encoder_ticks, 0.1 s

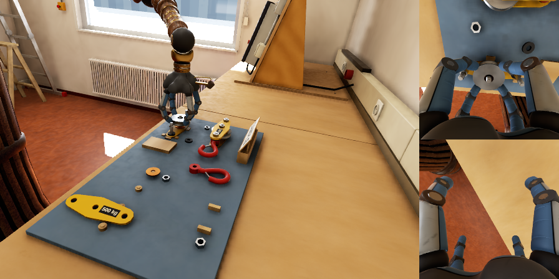R joints 1 98 86 119 81 90 139, 353 -669 1252, 1 -1 -100, 17 -99 1, 195, tips 0 -110 179, 109 0 179, 0 109 179, -109 0 179. L joints 62 89 -112 121 -103 72 14, 552 296 1019, 0 0 -100, 68 -74 0, 68, tips 0 43 179, 44 0 178, 0 -45 178, -44 0 178. Torso joints 485. Base. Camera 771 -603 1416, -9 88 -47, 99 15 8
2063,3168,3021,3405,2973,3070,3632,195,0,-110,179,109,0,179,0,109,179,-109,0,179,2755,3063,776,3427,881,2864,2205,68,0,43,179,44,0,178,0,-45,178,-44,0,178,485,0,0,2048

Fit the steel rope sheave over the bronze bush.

2064,3167,3021,3405,2973,3070,3632,195,0,-110,179,109,0,179,0,109,179,-109,0,179,2754,3059,771,3425,875,2862,2207,54,0,23,171,17,0,167,-1,-15,166,-15,0,166,485,0,0,2048
